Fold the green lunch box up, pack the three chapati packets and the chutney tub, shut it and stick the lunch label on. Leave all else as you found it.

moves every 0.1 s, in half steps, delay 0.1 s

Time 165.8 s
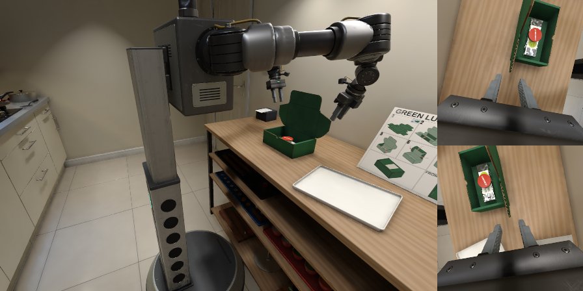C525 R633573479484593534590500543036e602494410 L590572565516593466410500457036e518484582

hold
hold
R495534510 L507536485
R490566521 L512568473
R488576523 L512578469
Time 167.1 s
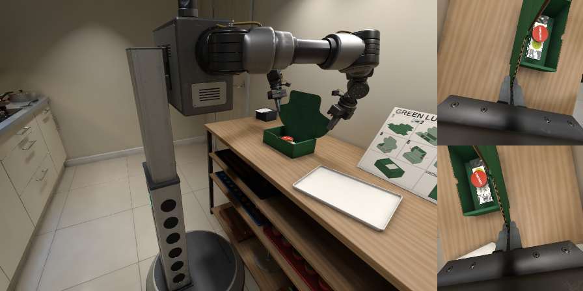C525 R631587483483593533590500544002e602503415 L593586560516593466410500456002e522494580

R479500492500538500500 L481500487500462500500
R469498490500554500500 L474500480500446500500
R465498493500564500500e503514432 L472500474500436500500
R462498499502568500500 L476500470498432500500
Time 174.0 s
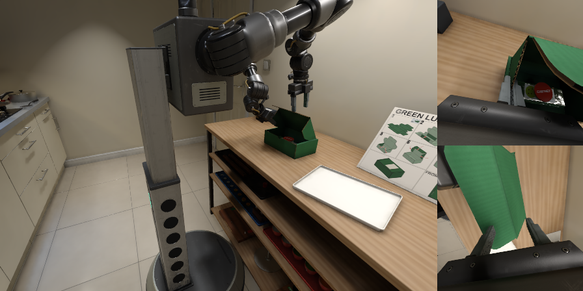C525 R599568501515599507588484544065e586468442 L580596535570563535545500411002e537512556

R502556500498500506500
R510548503
R514544505496500504500
R517550507498500502484
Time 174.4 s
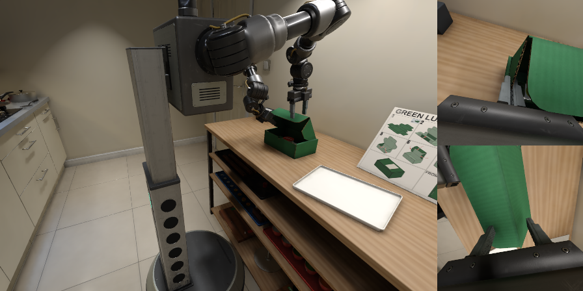C525 R599576501510599505589488544067e588475444 L580596535570562535545501410002e537512556

R514538505
hold
hold
hold
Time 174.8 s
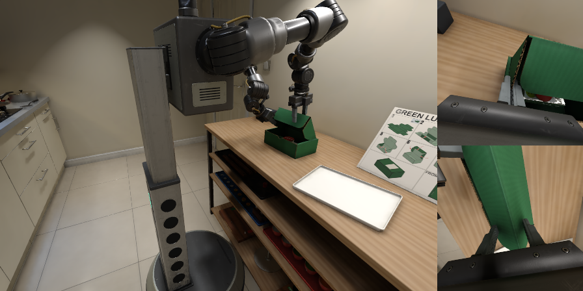C525 R601582502509599505589490544052e588480446 L580596536569563536546500411002e537511556

hold
L498500498498500500524
hold
hold
hold
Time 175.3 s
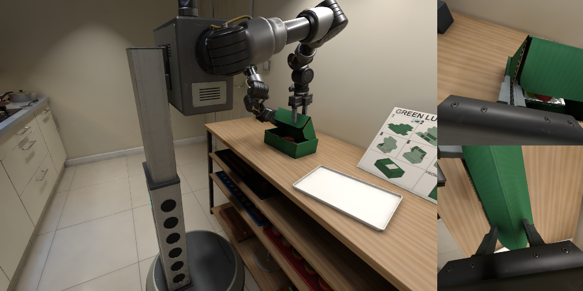C525 R601582502509599505589490544052e588480446 L580596535569563536546500411010e537511556

hold
hold
L498496498e503492490
L489490493e512484479
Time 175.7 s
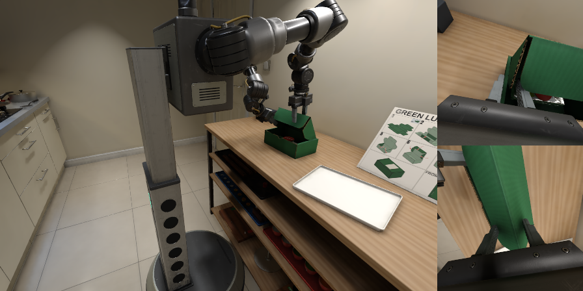C525 R601582502509599505589490544052e588480446 L579596535569563535546500411026e537511557

R502504498 L479480486500502500500e524458446
R500506496502502496500 L464468477e542426398
R494512494505502488500 L456460499500500500500e538406391
R489518491510500479500 L454462548500498498500e512416451
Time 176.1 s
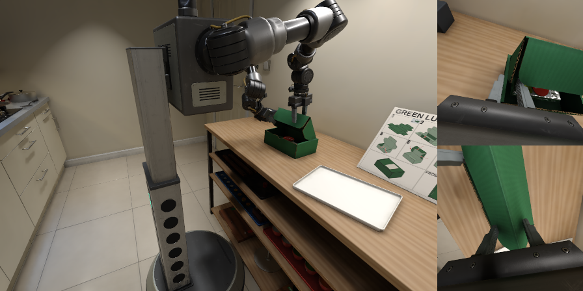C525 R600583502511599505589488544052e588480446 L574592532570563534544499410026e543499541

R485520491512500477500 L460472583494494496500e485444539
R486522495510500477500 L471488587485492493500e465468597
R488520499509502481500e504516500 L483500571479490492500
R488520499509500481500e506524500 L489506561477490490500
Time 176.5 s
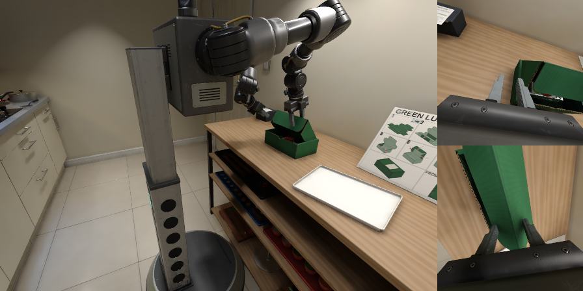C525 R598585500524596512586473543052e589480444 L568587544570563533547494412026e541491548

R492518495509500483500e506526500 L492506551477490490500
R492516495509500485500 L495504544479492488500e388502655
R494514496507500485500 L497504538481492489500e371530646
R494516496505500486500 L499504538481494489500e372546628
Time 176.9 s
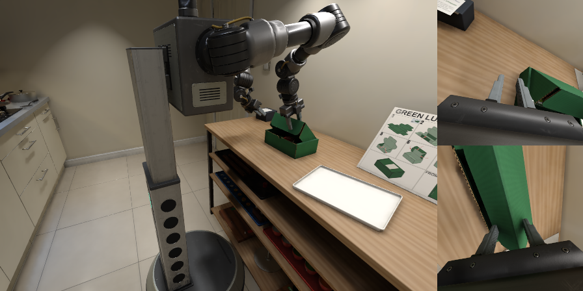C525 R596589499536592518582460540053e589485445 L566589556573562529553476418026e518492584

R494516496505500488500e499520510 L501502540483494489500e383552597
R494516496507500487500e500526506 L505502542483494489500e407546569
R494522494511500481500e499544512 L506510558475490486500e393560565
R491532493514502473500e494564523 L506518582462486479500e365570565
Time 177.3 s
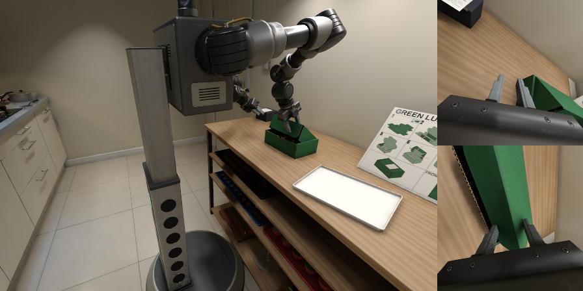C525 R595591499543588521579452539053e589487447 L565590564575561527555466424026e503499597

R491536493515502467500e488582527 L501520610456482473500e344582560
R490532497514500469500e482576531 L497520621454482472500e353574542
R492522497503500492500 L497522623454480472500e371564524
R494510496488500525505 L499524618452480472500e398560510
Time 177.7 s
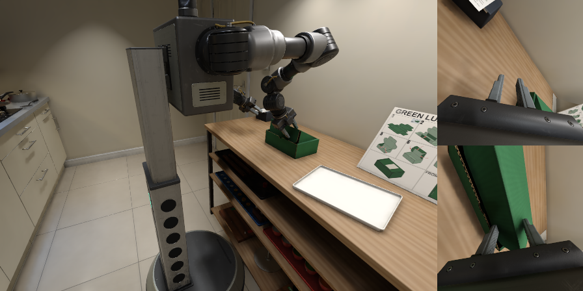C525 R593597498559576528568435533053e587501451 L566594582581555520556439443026e476513607

R493504492476500548500 L499524616452480474500e426550502
R489502491472500558514 L499524616452480474500e456538497
R483508489473500560500 L499524620452480474500
R481512493474500558500 L497526621452478474500
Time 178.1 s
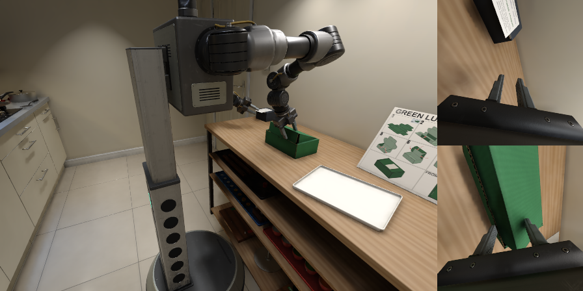C525 R591598496540590518581456540065e591498445 L566598605587546516549416474026e461522608

R483520493478500550500 L498522604452478474500
R488526495481500540500 L498516580454478474500
R492528497488500527500 L500508546466486481500
R496526498491500517500 L500504520483492491500
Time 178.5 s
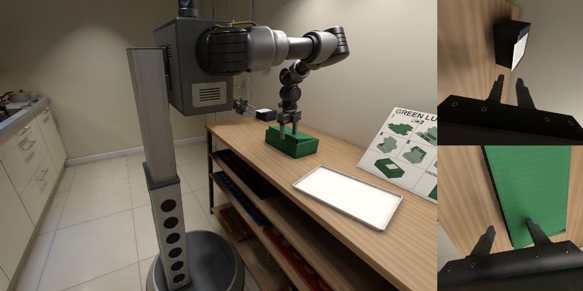C525 R588601495508600503590491544066e593500442 L565602626593535515534406509026e460531606

R500518498497500508500
L500500498
L500500498500500500500
hold
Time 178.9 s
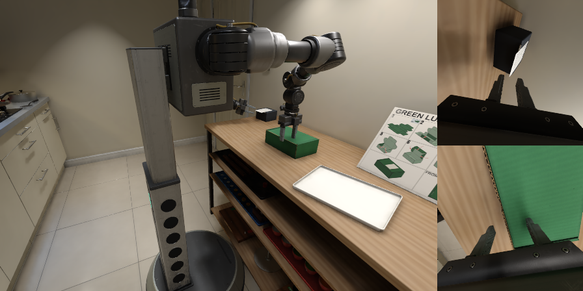C525 R587605495500600500590500544066e592503443 L565602628593532516530406517026e461533605

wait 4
L502500498
hold
hold
hold
R511460489498500500460 L517504513
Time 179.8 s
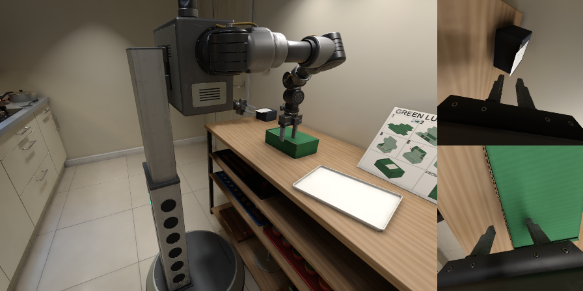C525 R587605495500600500590500544066e592503443 L565603628593532516529406517026e461533605

R526424478498500500460 L534508525
R553422458500500500460 L544508529
R571450438500500502460 L542506525
R586470423500500502462 L536502519
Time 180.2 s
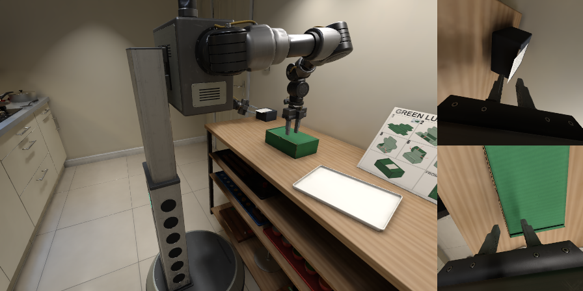C525 R592594491501600500590500544038e594495438 L571604632593532516529406517026e466536603

R590478425 L523500516
R588482423 L513500509500500500500
R583482427
R554486452
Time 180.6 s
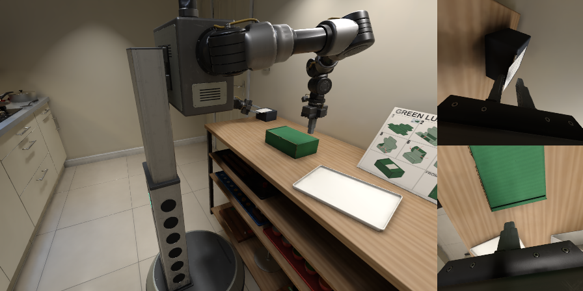C525 R609590476500600500590501544000e599491424 L576604635593532516530406517026e471538601

R524496478
hold
hold
hold
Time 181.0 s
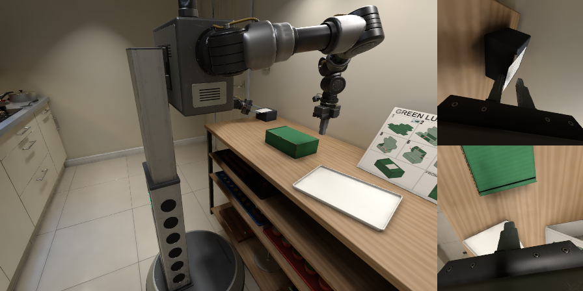C525 R616588470499600500590501544000e600489418 L576604635593532516530406517026e471539601

hold
hold
R498500498
hold
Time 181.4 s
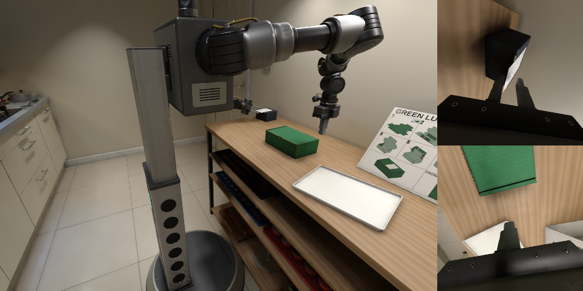C525 R616588470500600500590500544000e600489419 L576604635593532516529406517026e471539601

hold
hold
L500500498500500500474
hold
hold
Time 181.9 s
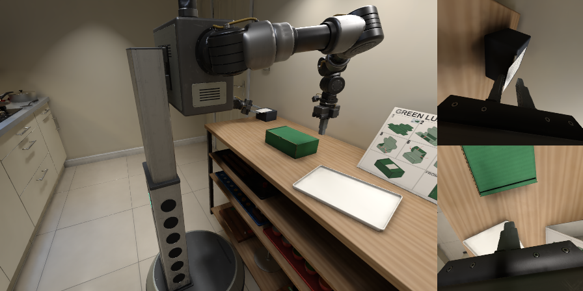C525 R616588470500600500590500544000e600489418 L576604635593532516529406517026e471539601

hold
hold
hold
L498502500
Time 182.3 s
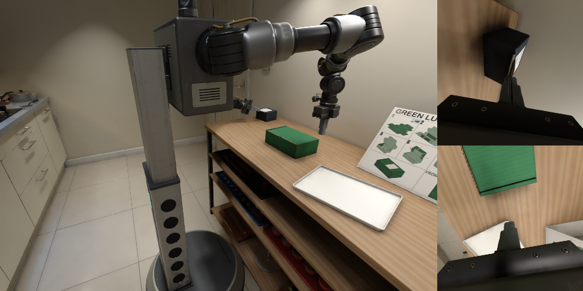C525 R616588470500600500590500544000e600489418 L576603635594531516529406517000e471538601

L498490500
L498472500e493466515
L500446500
L498428498
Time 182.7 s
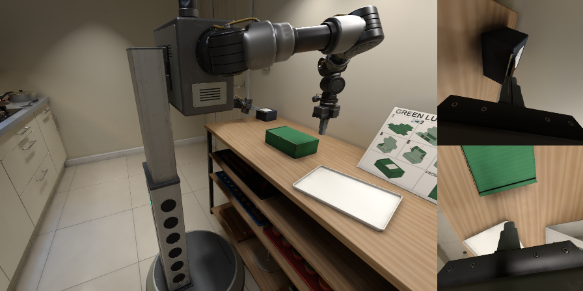C525 R616588470500600500590501544000e600489418 L576600635593532516529406517000e470533604

L498412496
L496424498
L498456500
L500488500
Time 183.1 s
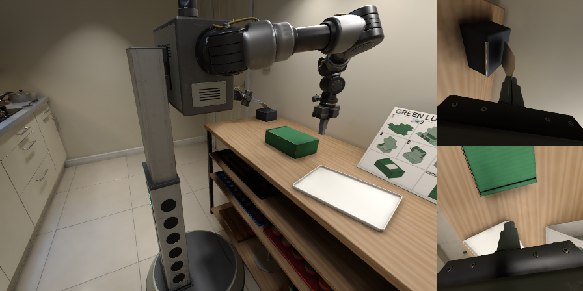C525 R616588470500600500590500544000e600489418 L576587635593532516529406517000e465525607

hold
R500500500
L501500492
L502500454500502500500
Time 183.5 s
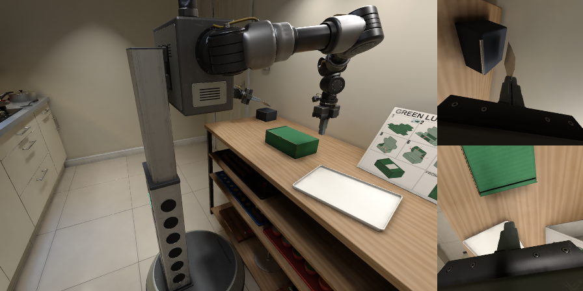C525 R616588470500600500590501544000e600489418 L576585635593532516530406517000e464524608

L505498413
L507498387500502500500e496494502
L509498379500502500500e504498500
L509500379e510504497
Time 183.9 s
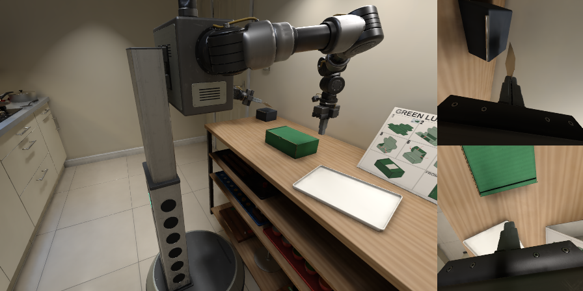C525 R616588470500600500590500544000e600489418 L577585622593532515530406517000e463523608

L509500381500502500500e516512495
L509500381e521518492
L509500383500504500500e527522490
L509498383e533526487
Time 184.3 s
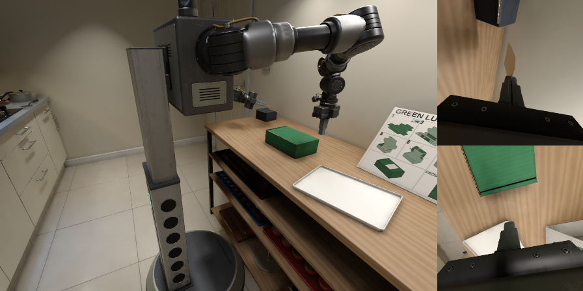C525 R616588470500600500590500544000e600489418 L578585598594532514530406517000e466525607

L509498383e537532483
L509500381500502500500e544536478
L509500381e550538474
L509500381500504500500
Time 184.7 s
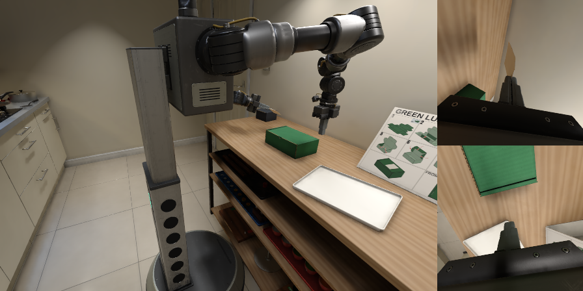C525 R616588470500600500590500544000e600489418 L580585575594533512531406516000e473530604

L509498381
L509500381
L509500383500502498500e562564443
L509500381e563566433
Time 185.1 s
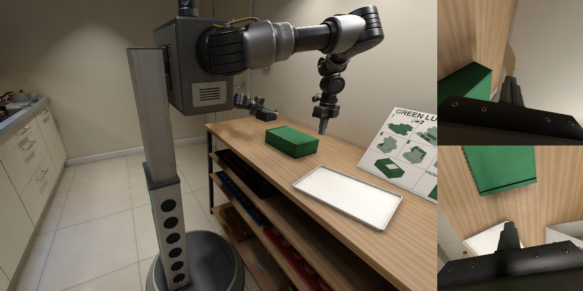C525 R616588470500600500590500544000e600489418 L582585552594533511531406516000e483540597

L511498383e562568423
L517502382500502500500e563568413
L525504386e565562405
L536504391e565552403
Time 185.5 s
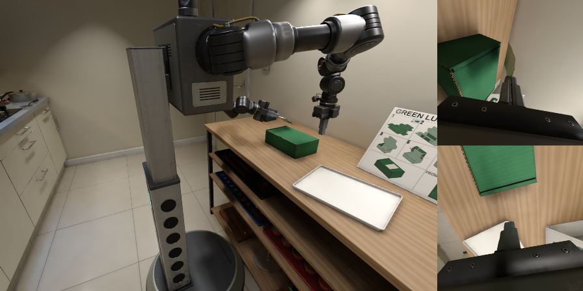C525 R616588470500600500590500544000e600489418 L584585529594532509531406515000e496553582

R499500508 L544504394e563540401
R497502540 L539506413e550526418
R496502579 L531508435
R494504603 L515522467
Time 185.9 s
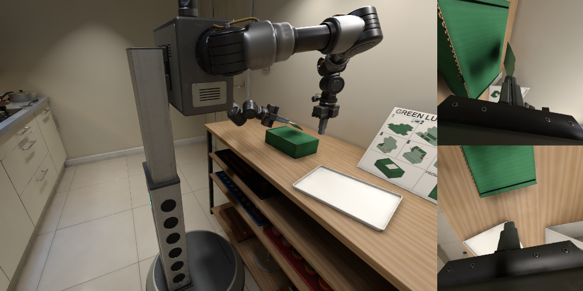C525 R616588472500600500590500544000e600490421 L591586509594532509531406515000e507561564

R491504611500500498500 L503538490
R490506609 L492548499
R490512603 L485552493500502500500
R485526595 L483548491
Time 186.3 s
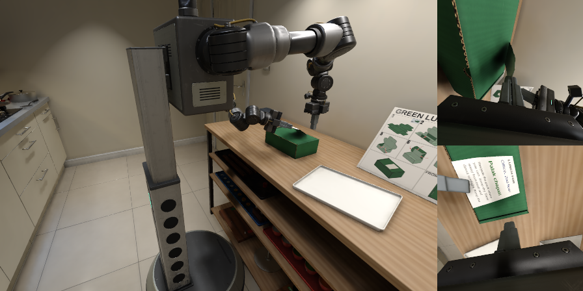C525 R614589493500600499590500544000e593493441 L593592505594532509531406515000e508565558

R479540588 L485544493e487516491
R477542570 L492528497
R480538550
R490522523
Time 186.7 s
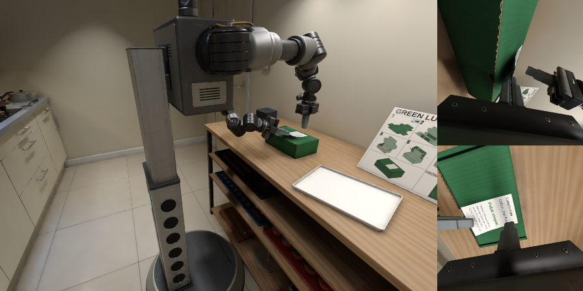C525 R611596510500600499590500544000e581503460 L590600503594532508531406515000e505568556

R496510506
hold
R500500500502498500500
hold
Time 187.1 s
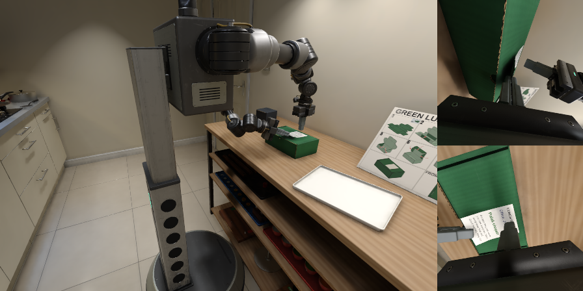C525 R610598513500600500590500544000e577506464 L590601503594532509531406515000e505568557

R500498500500500500500
R500510498
R500528498
R500540500
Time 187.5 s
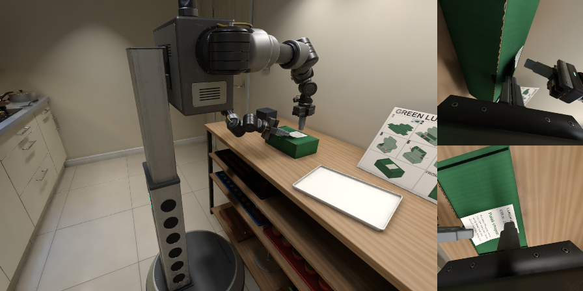C525 R610599513500600500590500544000e578506464 L590601503594532508531406515000e505568557

R502536500
R500522500 L500498500500500500512
L500494500
L500494498
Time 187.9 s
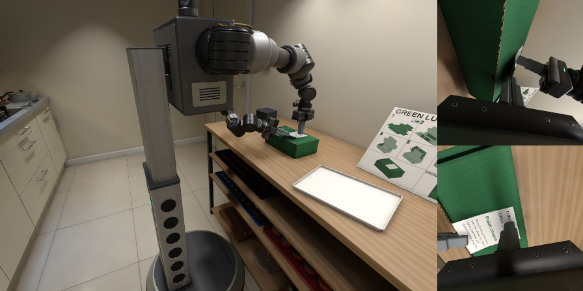C525 R610604513500600500590500544000e576511465 L590600503594532508531406515000e505568557

L500496500
L494496500
L482494499
R498504498 L458484503e464528501
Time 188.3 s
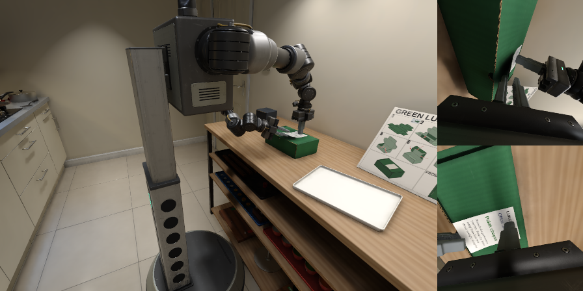C525 R610604513500600500590500544000e576511465 L589599503594532508531406515012e504568557

R496494496 L431466515e426548504
R485490491 L421454540500500500528e399550520
R473492486 L429448568e389534541
R471502486 L443450589500498498500e388516559
